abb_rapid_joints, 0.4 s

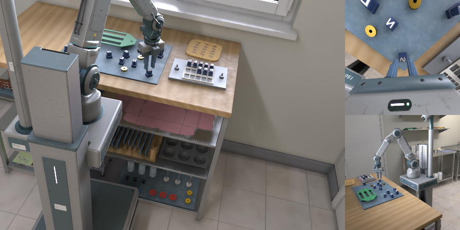R joints 12 20 -19 124 11 37 98, 413 -185 63, 0 0 -100, 70 -71 0, 25. Torso joints 499. Base. Camera -948 -418 971, 76 5 -65, 17 -98 11
MoveAbsJ [11.6,20.1,-18.6,124.4,10.7,37.0,97.7], vmax, fine, tool0;
g_MoveTo 24.8;
Set_torso [499.0];
Set_base [0.0,0.0,0.0];

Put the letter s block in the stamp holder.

MoveAbsJ [12.5,22.4,-17.6,124.9,12.1,34.3,95.9], vmax, fine, tool0;
